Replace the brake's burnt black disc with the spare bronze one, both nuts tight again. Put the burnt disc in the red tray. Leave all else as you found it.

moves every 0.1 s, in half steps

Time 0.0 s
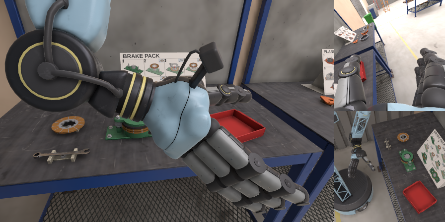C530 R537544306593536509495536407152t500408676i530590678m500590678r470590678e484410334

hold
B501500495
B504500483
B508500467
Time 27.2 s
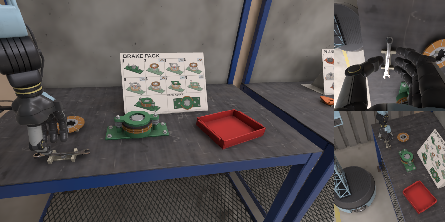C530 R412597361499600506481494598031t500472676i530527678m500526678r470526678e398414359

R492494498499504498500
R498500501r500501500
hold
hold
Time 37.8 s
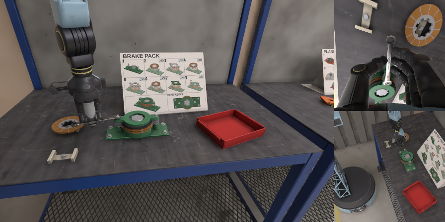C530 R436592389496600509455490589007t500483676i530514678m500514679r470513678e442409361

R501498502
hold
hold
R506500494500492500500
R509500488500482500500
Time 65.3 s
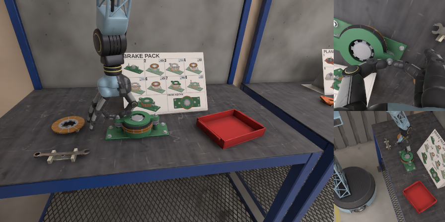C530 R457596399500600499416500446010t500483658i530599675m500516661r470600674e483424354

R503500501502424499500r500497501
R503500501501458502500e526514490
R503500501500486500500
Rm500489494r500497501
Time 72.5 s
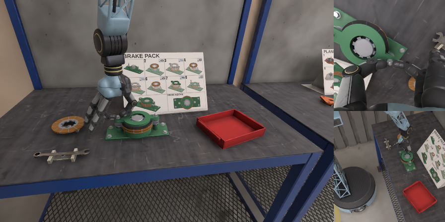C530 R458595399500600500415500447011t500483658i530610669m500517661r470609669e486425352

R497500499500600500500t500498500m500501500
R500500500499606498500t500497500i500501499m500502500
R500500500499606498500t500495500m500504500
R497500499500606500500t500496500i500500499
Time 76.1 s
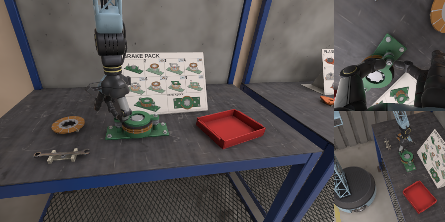C530 R457595399500600500437500578015t500480657i530618663m500518660r470619662e466418359

R501500497498600501500m500495500
R502500499499590498500t500504500m500495500r500503497
R500500500499558498500t500499500m500499499
R497500499500508500500t500500499i500498502m500496498r500500499
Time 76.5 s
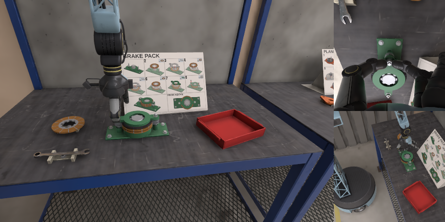C530 R457595399500600500485500599010t500482658i530625657m500516660r470622660e459417360

R500500500500458500500t500502498i500493506m500493496r500497502e525504495
R502500499500420500500t500504497i500493506m500492495r500494505
R502498499500400500500i500492506r500494505
R500498500501394502500t500505498i500492506m500491496r500495503
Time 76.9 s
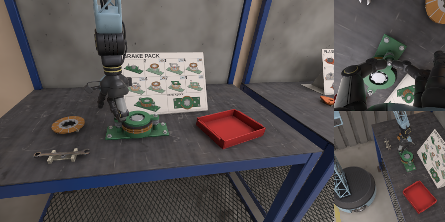C530 R457595399500600499435501576009t500482657i530616664m500515660r470613667e465418359

R500498500501394502500i500492506r500496503
R500498500501394502500i500492505r500496503
R500500500500396500500t500506497i500492505r500494504
R500500500500396500500i500492505r500498501
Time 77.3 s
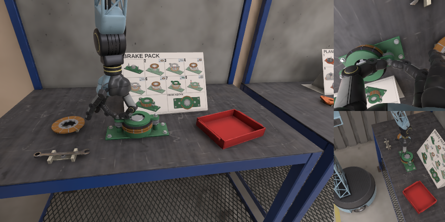C530 R457595399500600499401500511009t500483658i530606670m500515660r470607671e475421356

R500500500501396502500i500492505
R500500500501398502500i500492504r500499500
R500500500501404502500i500495502r500496502
R500500500500410500500i500497501r500495503e543520483
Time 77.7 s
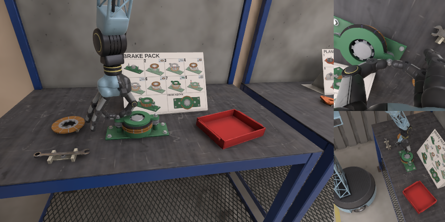C530 R457595399500600500417500444009t500483658i530598675m500515661r470605672e485424353

R500500500500430500500i500497501r500494503
R500500500500464500500
hold
Rt500505497r500497501
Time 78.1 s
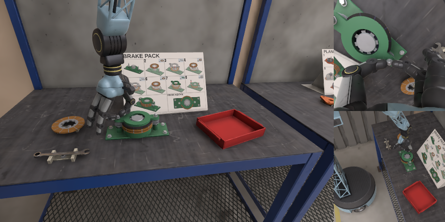C530 R457595399500600499433500426009t500483658i530595676m500515661r470599675e489427351

hold
Rt500504498m500493496r500498501
R500500500500514500500t500502499m500497499r500501500
R500500500500532500500t500499500m500501500r500502499
R500500500500560500500
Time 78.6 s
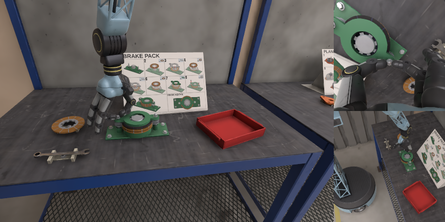C530 R457595399500600499426500433010t500483658i530595676m500515661r470598675e488426351

R500500500500582500500t500498500m500501500e469482510
R500500500500596500500m500501500
R500500500500602500500t500497500m500502500
R500498500500604500500t500496500m500504499
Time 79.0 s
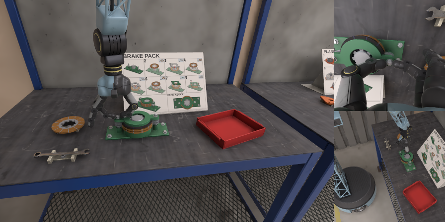C530 R457595399500600500400500490014t500481658i530595676m500518661r470599674e480422354

R499500498499606498500t500497500
R499500498499606498500i500513493m500502500r500512494
R500500500500604500500t500502500i500529481m500499500r500526482
R500500500500604500500t500505500i500527482m500495500r500522484
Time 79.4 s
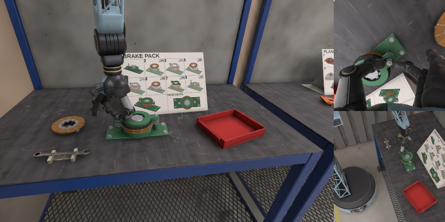C530 R457595399500600500420500561019t500478658i530608669m500520660r470613667e468419358

R501500497498604501500
R498500501498598501500t500504500m500495500
R500500500499588498500t500503500m500495500
Rt500498500m500499499
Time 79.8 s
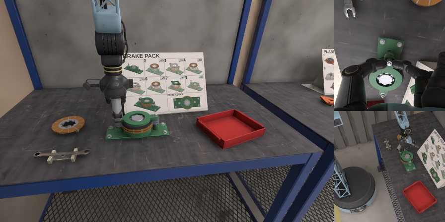C530 R457595399500600500478500598010t500483658i530624657m500516661r470621660e460417360

R499500498500498500500t500500499i500498502m500497498r500502498
R502500499500448500500t500502498i500493506m500496497r500499501e533504493
R503500498500416500500t500504498m500494497r500496503
R500498500500398500500i500492506m500493497r500495504
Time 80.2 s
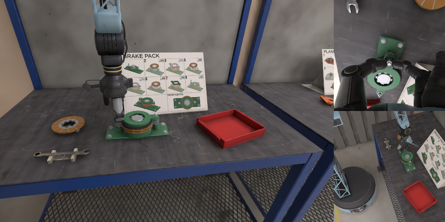C530 R457595399500600500455500589009t500483657i530619661m500515660r470619662e464418359

R499498498501394502500i500492506m500492496r500494504
R499500498501394502500t500504498i500492506m500491495r500492506
R499500498500394500500t500505498i500492505m500490495r500492505
R499498498500394500500i500492505r500492505
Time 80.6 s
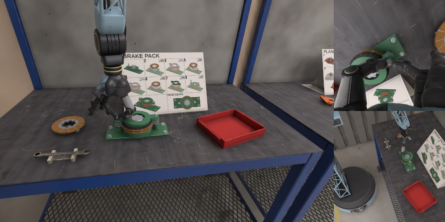C530 R457595399500600500406500534009t500483657i530610668m500515660r470610668e474420357

R499498498501396502500i500492505r500493504
R502500499501398502500i500492505m500491495r500493504
R502500499501398502500i500493504r500493504
R502500499500404500500
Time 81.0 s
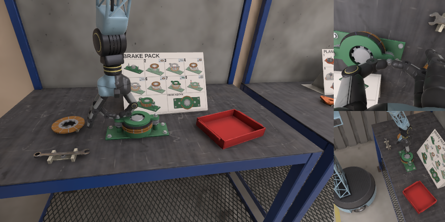C530 R457595399500600500407500462008t500483657i530600674m500515660r470601673e484424353

R502500499500412500500t500504498r500496502
R502500499500448500500t500502499i500500499m500496498r500499500e528516489
R502500499501496502500t500499500i500502499m500499500r500502499
R502500499501544502500m500501500
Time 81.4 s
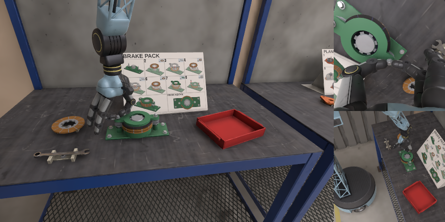C530 R457595399500600500428500431009t500483657i530599674m500515661r470599675e489426351

R500500500500576500500t500499500
R498500501500594500500t500498500m500501500
R498500501500600500500t500498500m500501500
R502498499500602500500t500496500m500504500
